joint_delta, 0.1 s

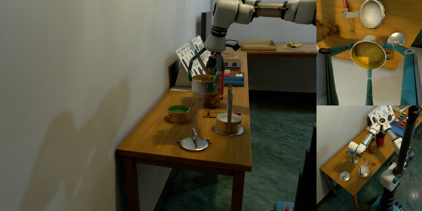R joints 97 25 -93 127 82 -99 34, 486 -18 230, 24 -17 -96, 40 92 -7, 104, tips 0 -58 199, 49 30 200, -51 31 200. Torso joints 374. Camera 333 1051 523, 30 -89 -35, -95 -31 -4

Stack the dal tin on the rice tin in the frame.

R560537507608582500589485t500526498i471480496m530475495 T499
